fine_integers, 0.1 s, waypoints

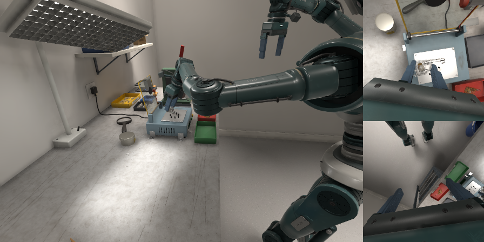R 352 13 365, 0 0 -100, 0 100 0, 110. L 595 374 143, 36 16 -92, 40 -92 -1, 38. Camera -116 803 476, 74 -51 -44, -58 -81 -3
35209,1251,36521,-3,31410,12,11000,59541,37437,14320,-29302,-6064,-6061,3840

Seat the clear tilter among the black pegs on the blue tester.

35204,1266,36514,-6,31416,20,11000,61229,35244,13346,-29385,-5805,-6056,3543
